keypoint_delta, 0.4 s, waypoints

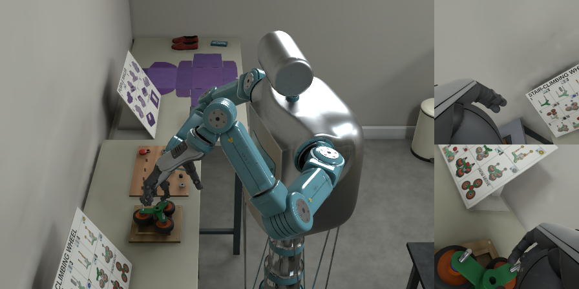R -213 1346 1541, 1 100 -6, -85 -3 -53, 22, tips 16 21 107, 17 72 108, 7 43 66. L -95 845 1016, 0 100 0, 96 0 29, 96, tips 15 12 123, 21 -106 124, 4 -106 125. Base. Camera 1437, 0 58 82, 100 0 0

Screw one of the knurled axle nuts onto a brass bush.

R500487500504501502497501497t500500500i500500500m499500508 L500500500 B500500500
